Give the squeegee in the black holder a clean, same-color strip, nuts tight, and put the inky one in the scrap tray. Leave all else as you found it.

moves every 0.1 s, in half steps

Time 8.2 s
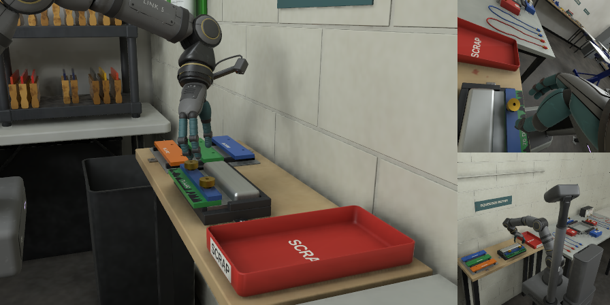C515 R487555456510599501457505410046t513509605i520567606m505569605e420485444

R520540476505596536500t500505500i500497500m500495500
R513532477501582513500t500504500m500497500
R509522482501562503500t500505500i500497500
R506512490500536500500t501520496i499489498m500490497
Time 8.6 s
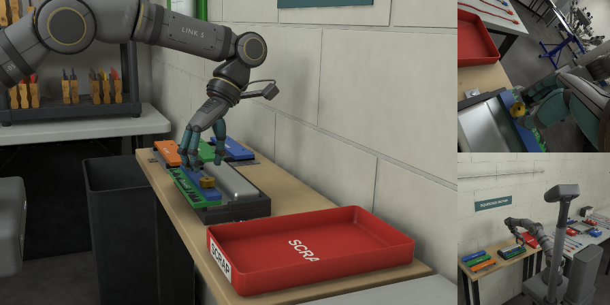C515 R489561453500600500422500437038t513514605i520564606m505565605e434500445

Rt500504499i500498499m500497499
Rt500497500i501502500m500501500
Ri501506501
Rm500503501
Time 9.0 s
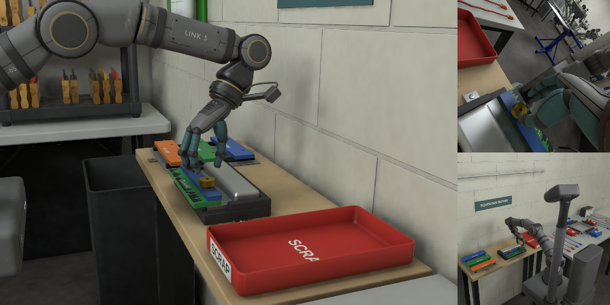C515 R489561453500600500420500441034t513517604i520563605m505563605e436502445

hold
R500506500t500500501i500499500m500499500
R502518501t500501500
R502528501t500501500m500499500
R502532501
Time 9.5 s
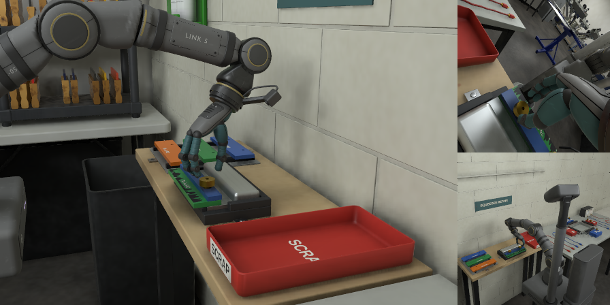C515 R489563453500600500420500441036t513515604i520564605m505563605e436502445

R500530500
R501526498
R501518498
hold
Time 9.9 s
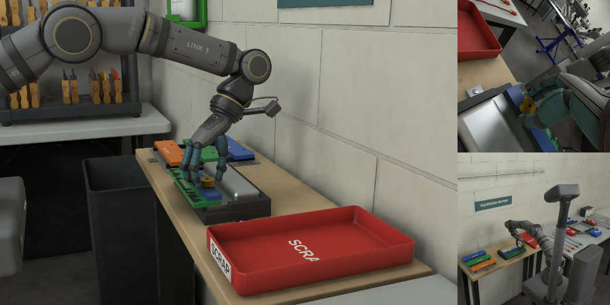C515 R489568453500600500420500440035t513516604i520563605m505563605e437504445

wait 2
R500500500
hold
Rt500502500i500497500m500498500
Rt500508500i500491500m500492500
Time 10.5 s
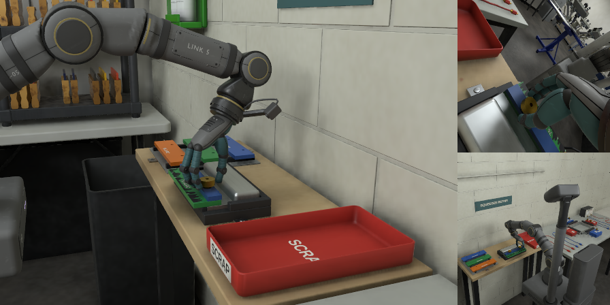C515 R489568453500600500420500440033t513516604i520562605m505562605e437504445

R500500500500498500500t500511500i500488500m500488500
R501500498500494500500t500511500i500492500m500489500
R500498500500490500500t500503499i499498499m500500499
R502500501500482500500t501511496i499496497m500497497
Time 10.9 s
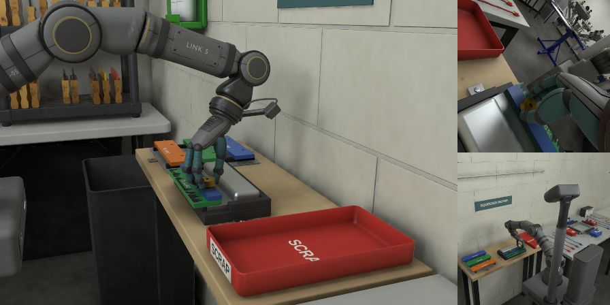C515 R489568453500600500421500438022t513522605i521556606m505556606e437504445

R502500501500470500500t502518493i498491497m499493496
R501498498500452500500t501518494i499490497
R501498498500430500500t501519494i498488497m500490497
R501498498500406500500
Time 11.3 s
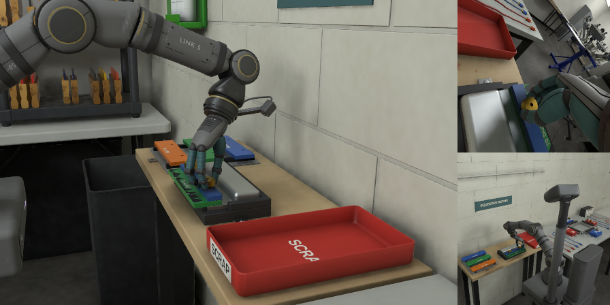C515 R489569453500600500438500422020t514524604i520556605m504556605e434500446

R501498498500384500500t500512497i499492498m501493498
R500498500500372500500
R500498500500366500500t500513496
R500498500500364500500t500515495
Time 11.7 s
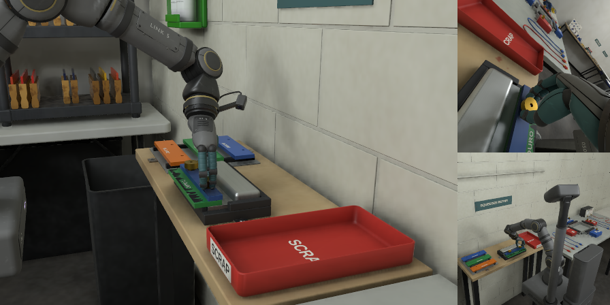C515 R489569453500600500510500400020t513523604i521555605m505556605e424488445

R500498500500362500500t500517495i498492498m500492497
R499498502500362500500t501520494i498491498m499491497
R497498501500364500500t501520493m499491496
R497498501500364500500i499492497
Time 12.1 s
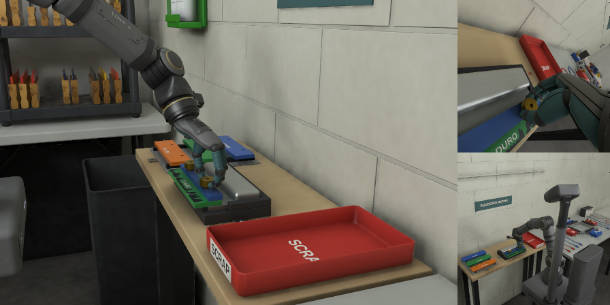C515 R489568453500600500577500436019t514523604i520554605m505556605e411478439

R498498499500366500500
R498498499500382500500
R498498499500402500500
R500500500501416498500
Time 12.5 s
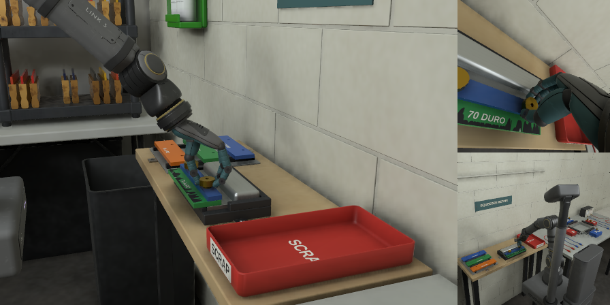C515 R489569453499600500600501496019t514525604i520555605m505557605e403475433

R503500499501422498500
R503500499501422498500t498512496i499493498m501492497
R503500499501420498500t498513496
R503498499502416501500t498515495m500491497e532544366
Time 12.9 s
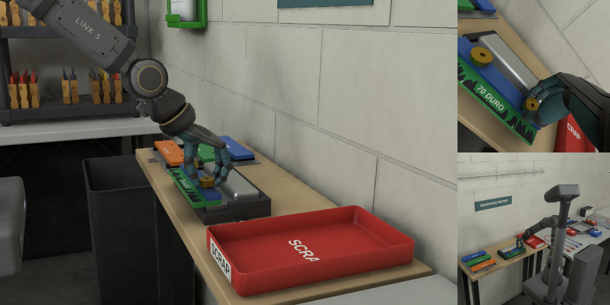C515 R488569453499600499592501539019t513524604i520554605m505556604e405476422

R503498499502400501500t500518494i498492498
R504496500504384500500t500519494m500490497
R504496500504370500500
R505496498504366500500
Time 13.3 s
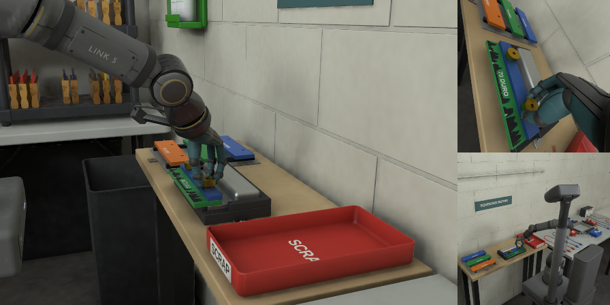C515 R489568453499600499559501581019t513523604i520554605m505556605e413490397

R503498497503362499500
R503498497502362501500
R501500498502362501500
R501502498499362502500
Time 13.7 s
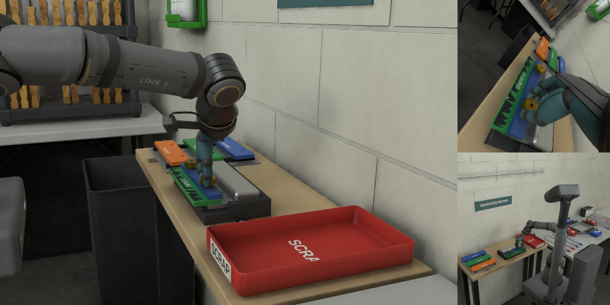C515 R489568453501600500477500597019t514524604i520554605m506556605e427509392

R501502498499362502500
R500502500499362502500
R500500500499362504500
R500500500497368503500
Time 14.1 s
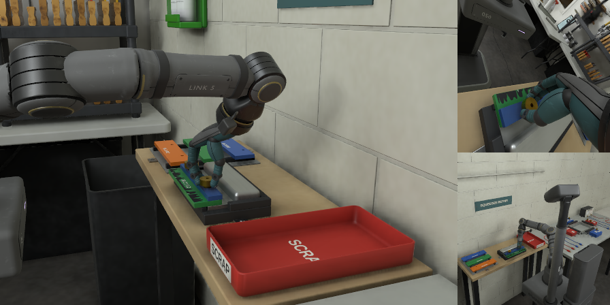C515 R489568453501600501416500554019t514524604i520555605m506556605e440518407

R499498502497404503500
R499498502497446503500
hold
R497498501497492501500
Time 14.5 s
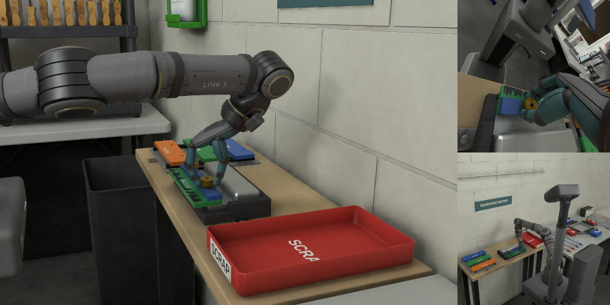C515 R489568453500600501403500525019t514524604i520555605m506556605e444520417

hold
hold
hold
R500500500500500500500t498519493
hold
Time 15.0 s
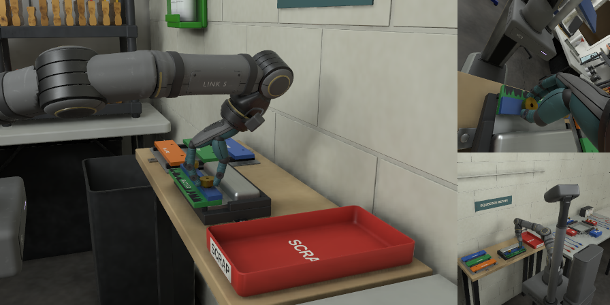C515 R489568453501600501403500524019t514524604i520555605m506556605e444520417

hold
hold
R500500500500500500500
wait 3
R499498502497506501500t499513496i499494498m499492497
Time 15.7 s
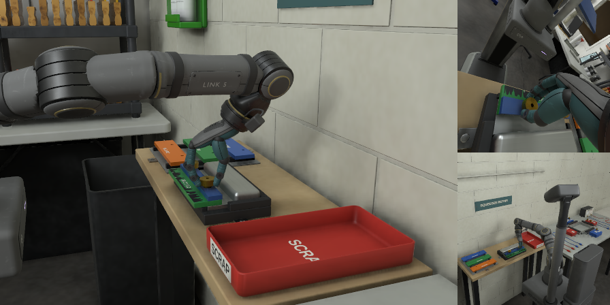C515 R489568452501600502403500524019t513524604i520554605m506557605e444520417

R499498502497514501500t500504499i500498499m500498499
R499498504497534501500t500499500i500501500m500501500
R499498502497558501500t500499500i500502500m500501500
R499498502500594500500t500499500i500502500m500502500
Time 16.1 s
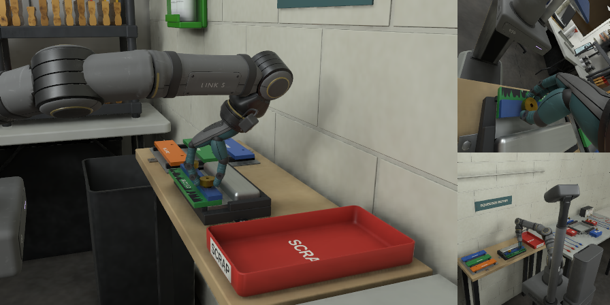C515 R489568453500600500408500539023t513522604i520556605m506558605e443519414

R500498500500622500500t500499500i500503500m500502500
R498498499502640501500t500495500i499505500m500505500e425452386
R498498499502650501500t500494500m500503500
R498498499502652501500t500496500i500503500m500502500
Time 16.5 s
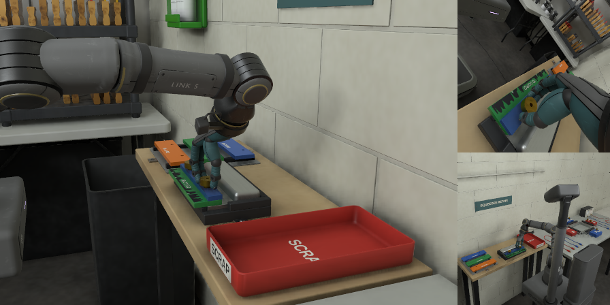C515 R489568453501600499447501585029t513519604i520560605m506561605e433512398

R498498499502654501500
R498500499502652501500
R498502499503652499500
R500504500503652499500
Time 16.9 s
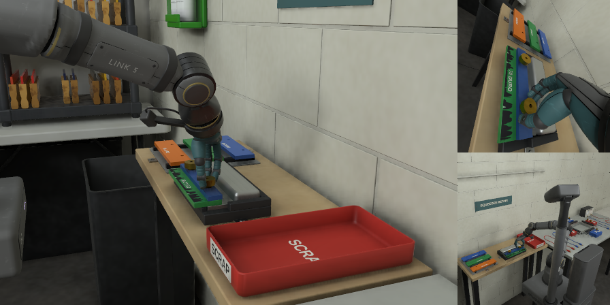C515 R489568453499600499539501592033t513516604i520562605m506562605e416495394

R501506498501648498500
R501500496501624498500
R503494497501596496500
R505490498502576494500
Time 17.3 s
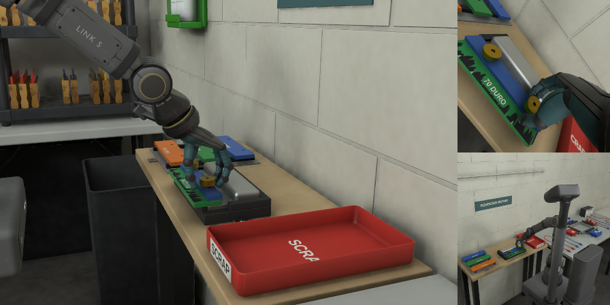C515 R488570453498600499591502542034t513516604i520562605m506562605e406477419

R504490500501566496500
R504490501501564498500
R503492499501570498500
R503494499501578498500
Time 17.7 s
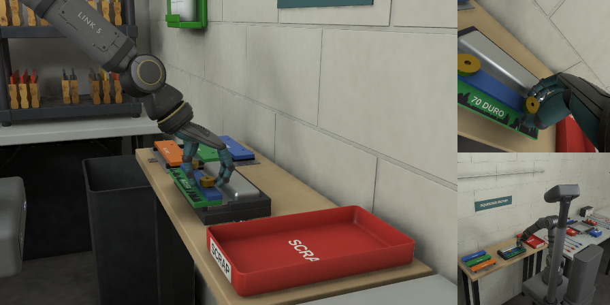C515 R489569453499600500600501507034t513516604i520562605m506562605e403474433

R503496497499586497500e505504541
R505496498499602497500
R507496499499622497500
R504498500499640497500
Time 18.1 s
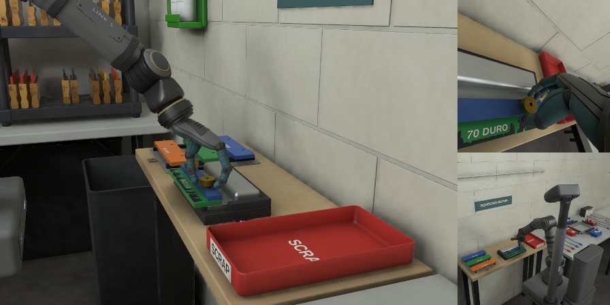C515 R489568453499600501593501462034t513516604i520562605m506562605e405476440

R503498499498648499500
R500500500498652499500
R498500499497652501500
R496502500499652502500
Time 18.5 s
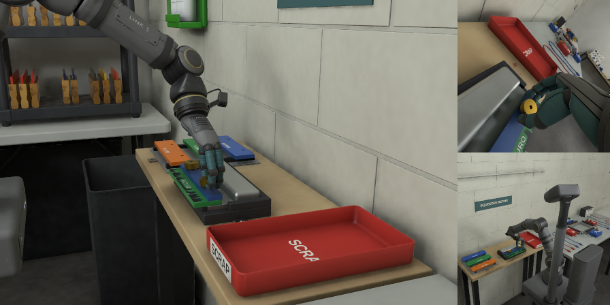C515 R490568453501600501535500406034t513516604i520562605m506562605e417484449

R496502500499650502500
R497502501499650502500
R498500499499650502500
R498498499499620502500
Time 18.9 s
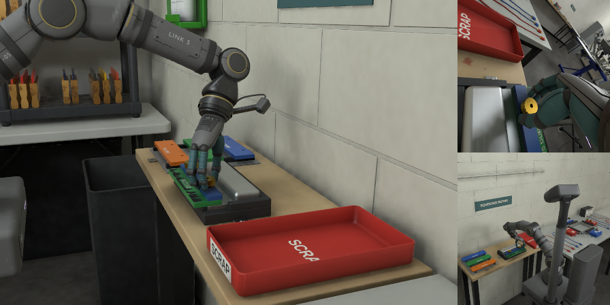C515 R489568453501600500443500418034t513516604i520562605m506562605e430499453

R500498500499574502500
hold
R500498500
hold
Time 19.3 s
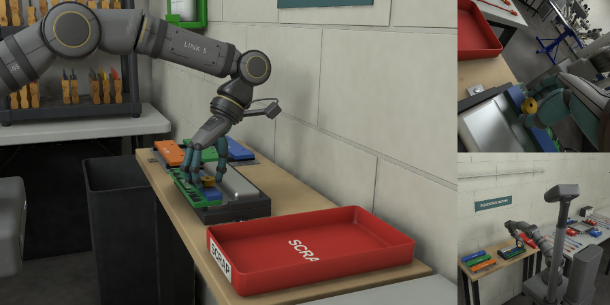C515 R489568453500600499420499440034t513516604i520562605m506562605e435504452

hold
Rt500504500i500497500m500496500
R502500501501498498500t500510500i500492500m500491500
R502500501501494498500t500512500i500489500m500489500
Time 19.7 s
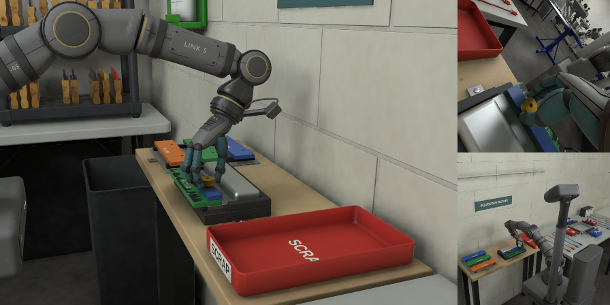C515 R489568453500600500420500440024t513521605i520557605m506557606e435504452

R500500500500490500500t500505499i500498500m500498499
R500498500500482500500t501511497i499497499m499496497
R500500500500470500500t501518494i498495498m499493496e489484500
R500498500500450500500t500514496i499496499m500494498
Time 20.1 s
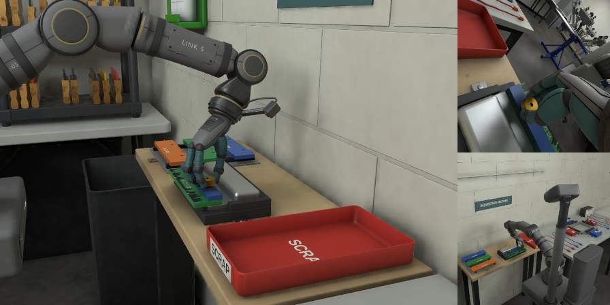C515 R489568453500600500427500431020t514524604i520556605m505556605e434503452

R500498500500430500500t500514496i499493498m500492498
R500498500500406500500
R501498498500386500500
R501498498500372500500
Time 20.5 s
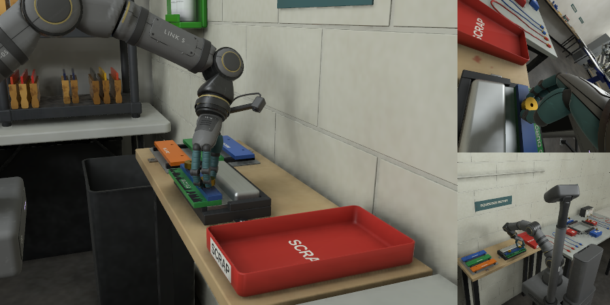C515 R489568453500600500472500404020t514523604i520555605m505556605e427495453

R500498500500366500500t499514496
R500498500500364500500
R500498500500362500500t500517495m500492497
R500498500500362500500t501519494i499493498m500491496
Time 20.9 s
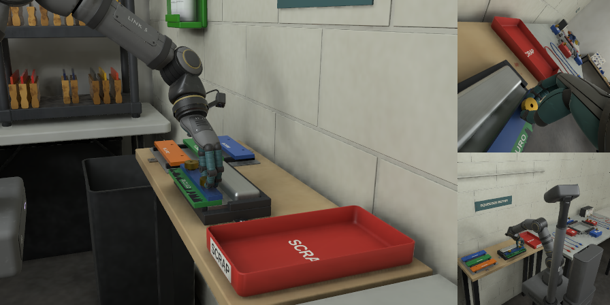C515 R489568453500600500547500412020t513523604i520555605m505556605e414483449

R500498500500362500500t501521493i499492498m500490496
R500498500500364500500
R500498500500368500500
R500498500500386500500
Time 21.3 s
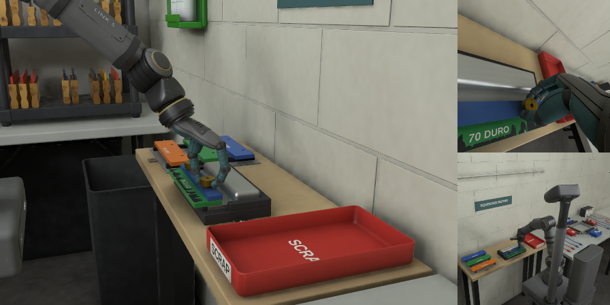C515 R489568453499600500595501468019t513523604i520555605m505556605e404476440

R500498500501406498500t500518494i499494498m500491497
R500498500501420498500t500519493i499493497m500490496
R501500498501428498500t500514495i500495498m500492497
R503500499501428498500t500513496
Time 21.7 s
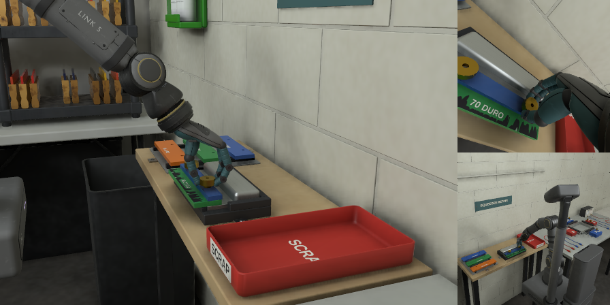C515 R489568453499600500600501509019t512524604i520555605m506556605e402474433

R503500499499428497500
R503498499501426498500t501515496e526518409
R503498499500418500500t501518494i499493498m499490496
R502498501502400501500t502521493i498492498m499489496
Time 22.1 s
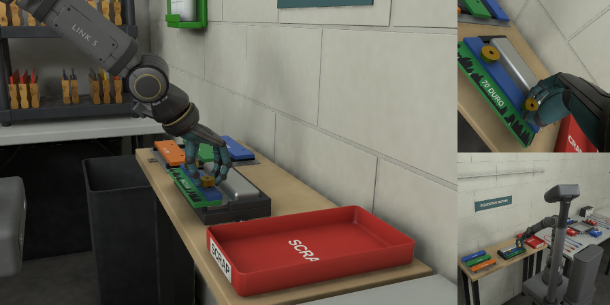C515 R489568453499600499585501553019t512523604i520554604m505556605e406477420

R502496501502380501500
R503496499504368500500
R503496499503362499500i499493498
R503498499503362499500
